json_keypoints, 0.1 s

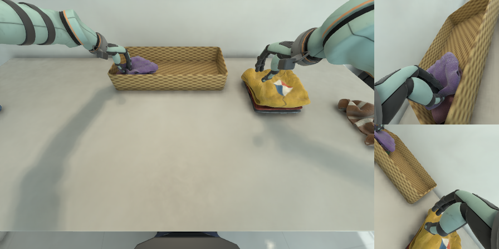R 611 -220 162, 19 3 -98, 97 15 20, 26, tips 13 20 104, 17 59 105, 3 59 105. L 762 246 81, 5 -2 -100, -88 47 -5, 6, tips 9 -30 104, 18 -48 105, 4 -50 106. Base. Head 0 34. Camera 258 -1 397, 58 0 -81, 0 -100 0
{"right": {"points": [587.7, -223.8, 279.5, 588.3, -223.8, 157.3, 633.4, -216.9, 166.4], "thumb": [12.7, 19.7, 104.2], "index": [17.5, 58.7, 105.4], "middle": [3.4, 58.9, 105.2]}, "left": {"points": [756.2, 248.4, 200.9, 750.4, 252.0, 80.4, 773.5, 239.5, 81.7], "thumb": [9.4, -30.1, 104.3], "index": [18.2, -47.8, 105.0], "middle": [3.6, -50.3, 105.5]}, "base": [0.0, 0.0, 0.000], "head": [-0.001, 0.600]}

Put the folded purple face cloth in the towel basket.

{"right": {"points": [587.6, -223.5, 279.7, 588.2, -223.7, 157.4, 633.3, -216.7, 166.5], "thumb": [12.7, 19.3, 104.6], "index": [17.5, 58.2, 104.9], "middle": [3.4, 58.9, 104.8]}, "left": {"points": [757.1, 248.6, 202.0, 746.6, 254.6, 81.2, 778.7, 237.4, 83.0], "thumb": [13.9, -24.7, 104.8], "index": [17.3, -54.1, 105.4], "middle": [3.5, -53.3, 105.5]}, "base": [0.0, -0.2, 0.000], "head": [-0.001, 0.601]}
